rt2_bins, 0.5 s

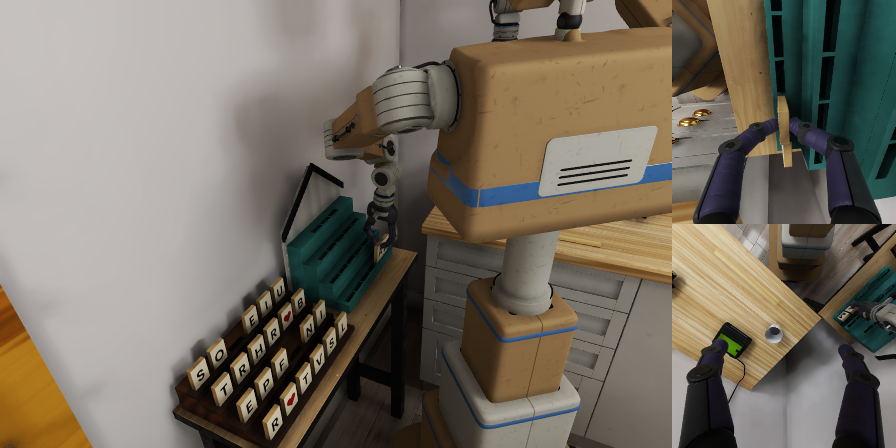R 397 -102 1304, 0 0 -100, 0 100 0, 126, tips 0 -74 146, 0 74 147. L 404 229 890, 7 9 -99, 62 78 11, 7, tips 0 12 145, 0 -11 146. Base. Camera -705 515 1646, 85 -12 -51, -18 -98 -6

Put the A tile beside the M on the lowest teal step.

0 128 128 128 128 128 128 0 128 128 128 128 128 128 128 129 119 128 128 128 255 128 128 128 128 128 128 128 128 128
